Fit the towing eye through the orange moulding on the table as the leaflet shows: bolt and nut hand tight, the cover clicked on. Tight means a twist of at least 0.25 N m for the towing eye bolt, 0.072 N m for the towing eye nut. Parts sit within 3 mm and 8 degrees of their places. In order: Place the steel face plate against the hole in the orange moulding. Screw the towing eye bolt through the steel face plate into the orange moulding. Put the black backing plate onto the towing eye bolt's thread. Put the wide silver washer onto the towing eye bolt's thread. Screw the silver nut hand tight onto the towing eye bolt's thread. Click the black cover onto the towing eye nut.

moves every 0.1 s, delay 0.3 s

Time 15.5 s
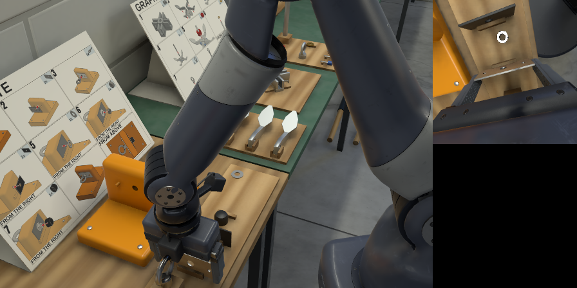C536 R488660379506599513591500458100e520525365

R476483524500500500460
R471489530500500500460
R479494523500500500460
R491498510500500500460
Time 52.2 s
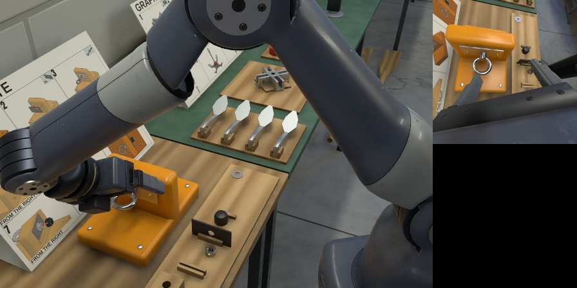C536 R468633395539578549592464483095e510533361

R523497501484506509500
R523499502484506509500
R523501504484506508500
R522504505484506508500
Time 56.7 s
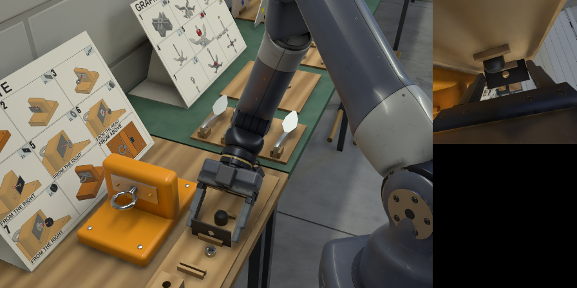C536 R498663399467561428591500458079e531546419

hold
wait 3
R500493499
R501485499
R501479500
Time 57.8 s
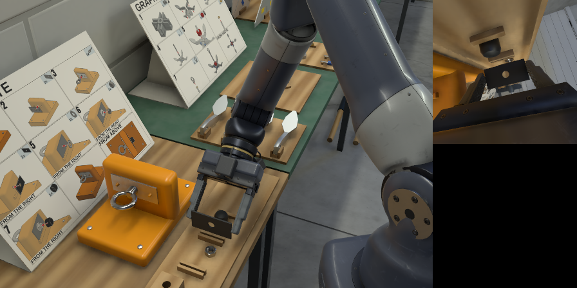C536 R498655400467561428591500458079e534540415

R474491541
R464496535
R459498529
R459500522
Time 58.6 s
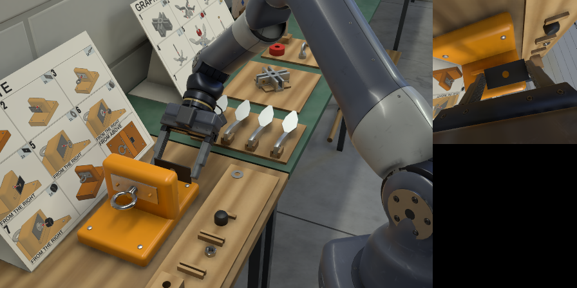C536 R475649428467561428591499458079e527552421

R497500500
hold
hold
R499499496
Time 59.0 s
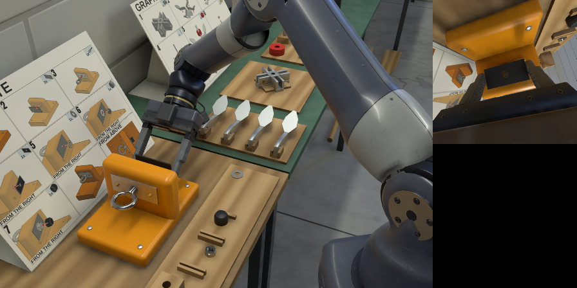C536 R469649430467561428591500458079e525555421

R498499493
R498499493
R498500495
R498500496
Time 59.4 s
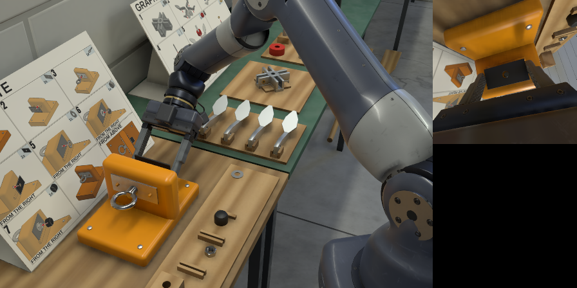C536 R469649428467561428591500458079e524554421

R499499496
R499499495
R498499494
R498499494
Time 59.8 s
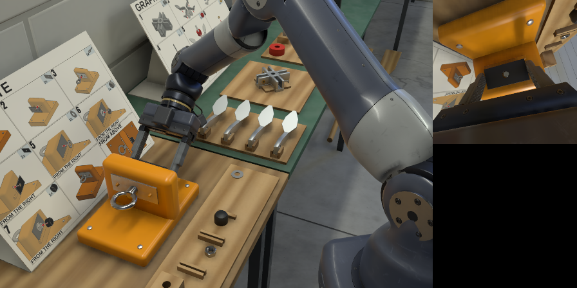C536 R468649427467561428591500458079e524554420

R499499496
R500499498
R500499499
hold
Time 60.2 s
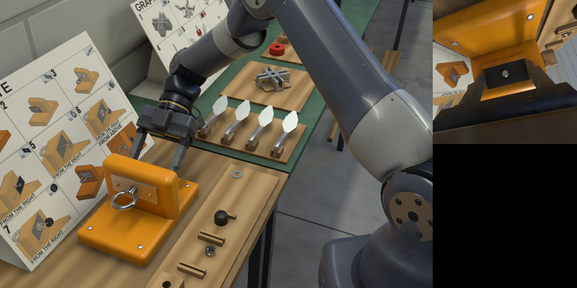C536 R467649425467561428591500458079e523553419

hold
R500499499500500500516
hold
hold
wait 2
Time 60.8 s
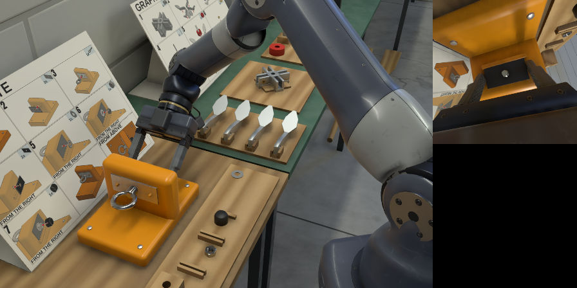C536 R467649425467561428591500458090e523553419

hold
R504497506
R509494512502500499500
R520494511508500497500
R530496507514500494460
R535500508517500492460
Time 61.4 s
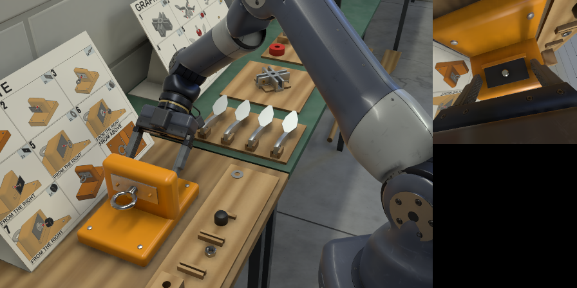C536 R468648427467562429591499458095e524553419

R535503511518500492460
R534505513517499492460
R534507514517499491461
R533508515518500492500
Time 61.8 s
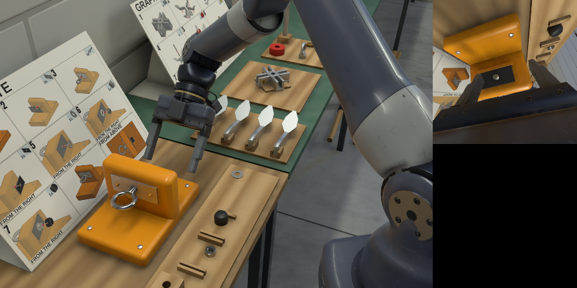C536 R480647431473578443590500457080e531541414

R533509515518500492500
R533510516518500491500
R531512516517500491500
R527512515517500492500
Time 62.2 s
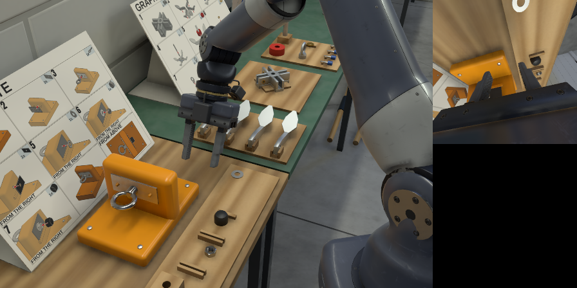C536 R495651437484592466591500458044e537533409

R523512514518500492500
R517511511517500492500
R510509507514500493500
R505505504508500496500
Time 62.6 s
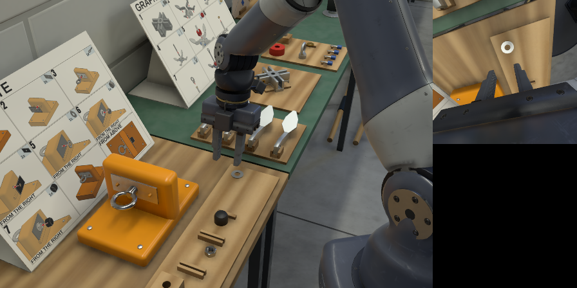C536 R508656444496599491591500458036e539530406

hold
R500500500501500500500
hold
hold
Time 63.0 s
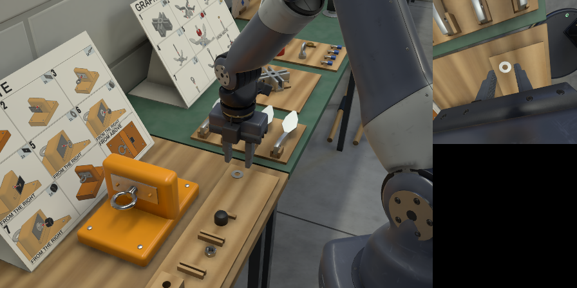C536 R512659447504600507591500458036e537530404

R500507500
R500514500
R501516500
R501513500
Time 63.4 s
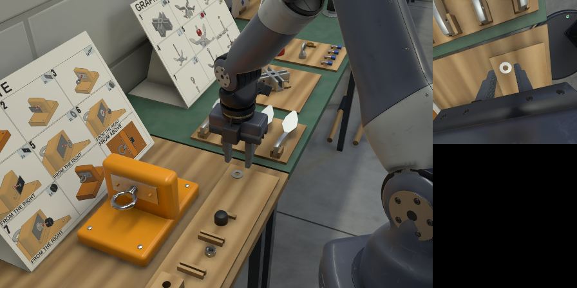C536 R512659447503600508591500458036e537531405

R500510500
R500506500
R500503499
hold
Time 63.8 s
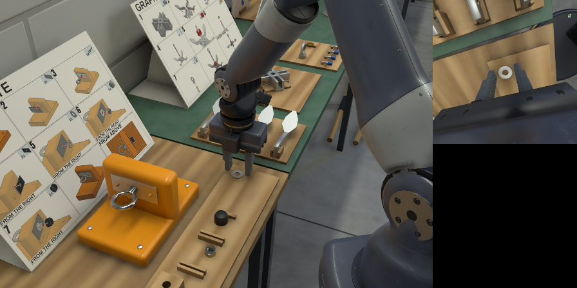C536 R512666448504600508591500458036e534534408

hold
R500502499500500500494
hold
R500502499500500500494
R500502500500500500494
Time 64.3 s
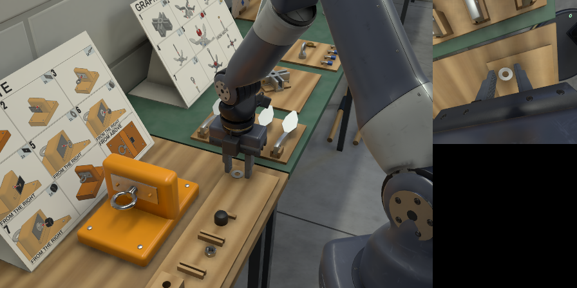C536 R512667448504600508591500458036e534534408

hold
R501502499500500500494
hold
R501502500500500500494
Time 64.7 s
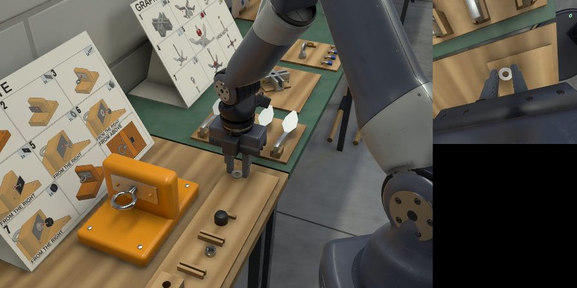C536 R512667448504600508591500458026e534534408

hold
hold
R500502499
hold
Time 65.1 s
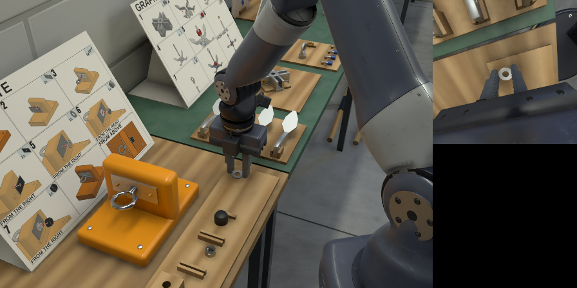C536 R512667448503600508591500458025e534534408

hold
R500492500
R500483499499500500500
R496480496493500503500
R491482494486500506500
R486485492483500508500
R483488491482500509500
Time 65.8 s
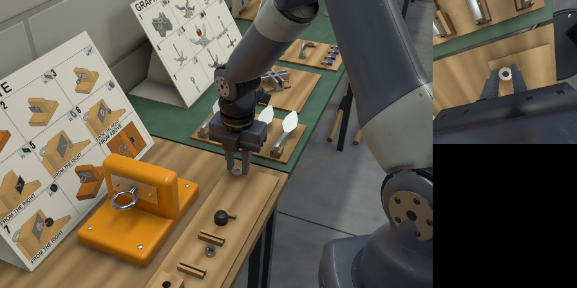C536 R512662447503600506591500458025e537532406

R481491490482500508500
R480493489483500508500
R480494489483500508500
R480494490483500508500
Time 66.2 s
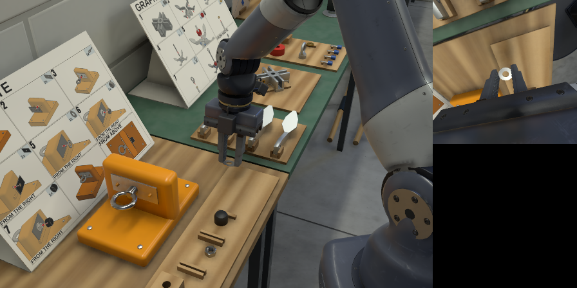C536 R505656444491598480591500458025e538534410

R480495490483500508500
R480496490483500508500
R480496490482501508500
R480495490482501508500
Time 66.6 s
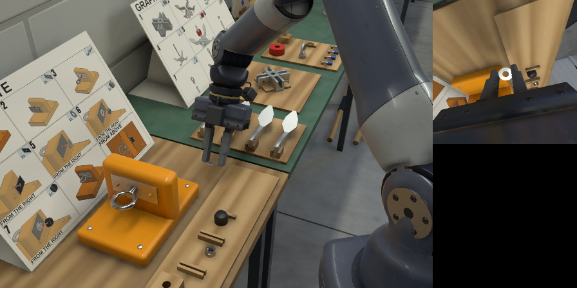C536 R496654439480588456591499458025e536540416

R480496491483500508500
R479496491483500508500
R479497491483500508500
R480497492483500508500
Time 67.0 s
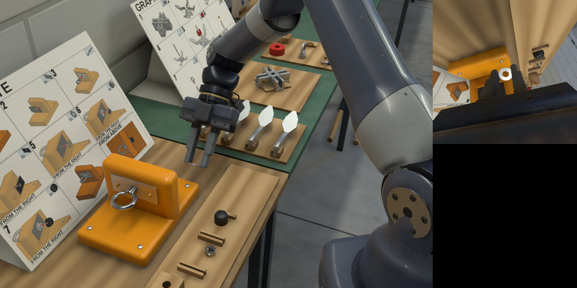C536 R487652435470570435591499458025e533550423

R481497492483501508500
R481497493483501508500
R483497494482500508500
R485498495483500508500
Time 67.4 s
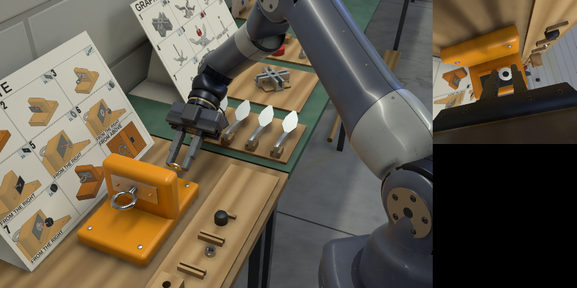C536 R478651432464547420591499458025e528563429

R488499496486500507500
R492499497491501505500
R496499498495501502500
R500499498498500501500
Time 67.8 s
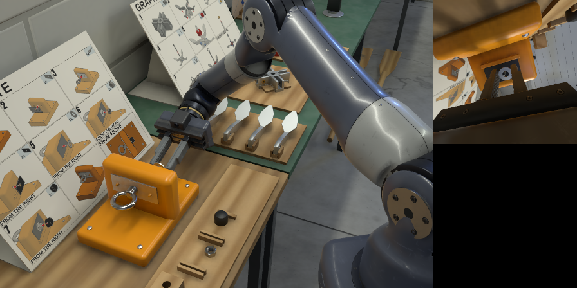C536 R471650430459521411591499458025e524577432

R501499499
hold
R500499499
R499499495
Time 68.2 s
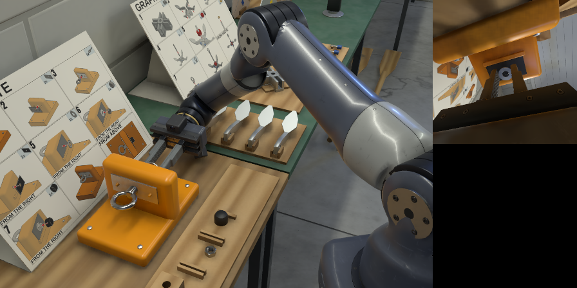C536 R469650429458514410591499458025e524579433

R498499492
R498499492
R498499494
R498500495
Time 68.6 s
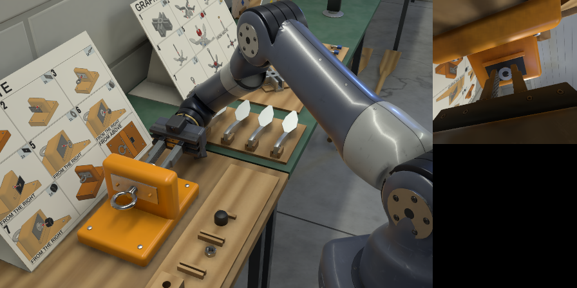C536 R468650428458514410591499458025e523578432

R499500495
hold
hold
R500499499500499499500
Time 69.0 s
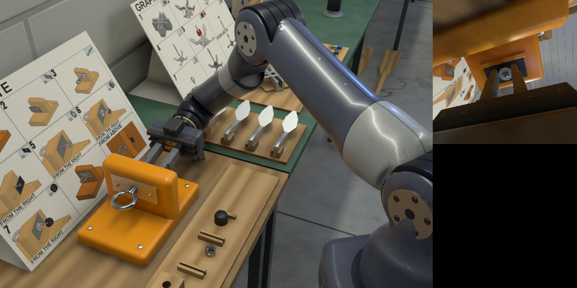C536 R468649426458514410591499458025e522577431

hold
hold
R499500497
R498500494
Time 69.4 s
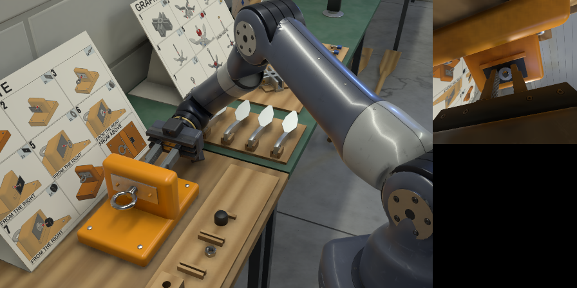C536 R467649425459514410591499459025e522577431

R499499496
R501499500500500501515
R501499500500500501511
hold
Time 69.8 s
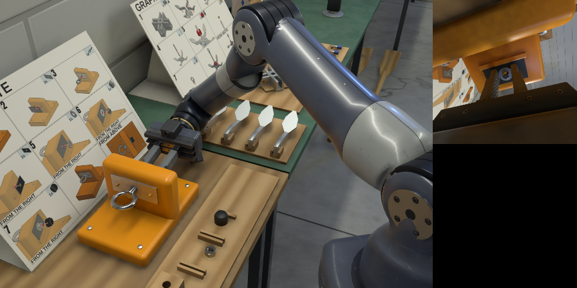C536 R467649424459514410591498458025e522577430

hold
hold
hold
R504497507
R508493513502500499500
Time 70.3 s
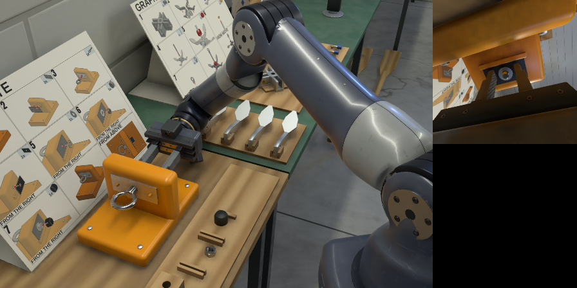C536 R467649424459513410591499459036e522577431

R513487514508500496500
R517481511514500494494
R520478507517500493500
R520479502517500492500
R520481494517500492500
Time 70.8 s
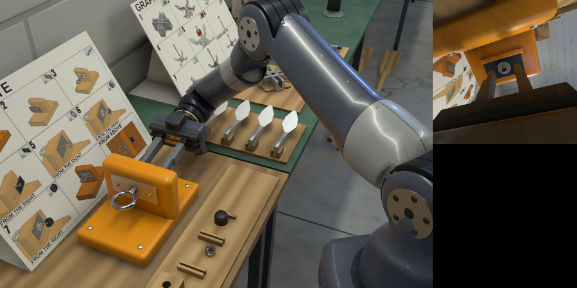C536 R471646429460522411591499458036e526569430

R521483488517500492500
R520487482517500492500
R517492478517499492500
R515496474517499492500
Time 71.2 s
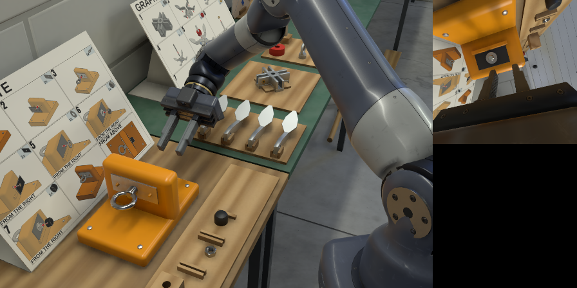C536 R480637429463549421591499458030e533547421

R514499473517500492500
R513501473517500492500
R512504472517500492500
R510507473517499492500
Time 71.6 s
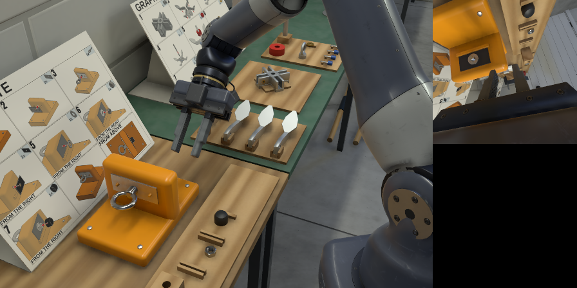C536 R487634419471571436591499458030e538530405

R510509473517499492500
R509511474517500492500
R508514475518500492500
R507517477517500492500
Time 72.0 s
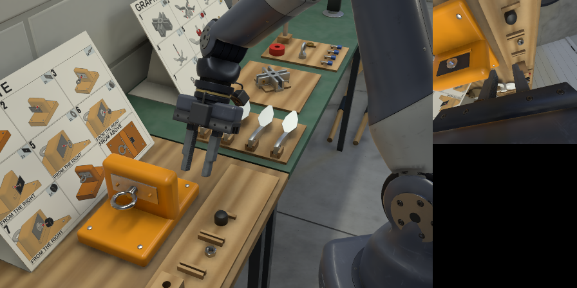C536 R491636407481588457591499458030e541520389

R507519478517500492500
R506521481517500492500
R505523484517500493500
R504523490516500493500
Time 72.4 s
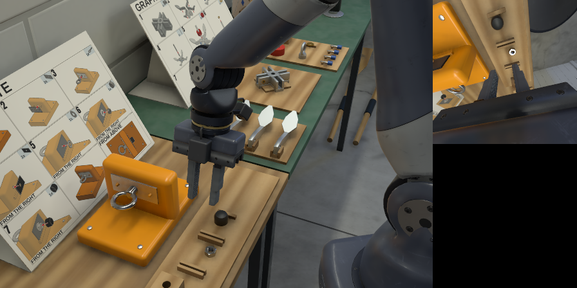C536 R495643397492598482591499458030e540517377

R504522495516500493500
R502517499513500494500
R501512501510501496500
R501506502
